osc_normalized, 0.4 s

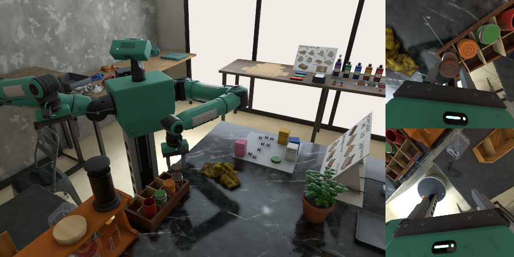R 384 -429 355, 0 0 -100, 0 -100 0, 110. L 517 -25 148, -1 0 -100, -25 -97 0, 51. Base. Camera 1383 -400 863, -77 41 -49, 49 87 -3

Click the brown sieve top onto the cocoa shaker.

[0.001, 0.003, 0.001, 0.000, 0.000, 0.000, -1.00, 0.004, 0.022, -0.147, -0.152, 0.036, 0.000, 0.25, 0.000, 0.000, 0.000]
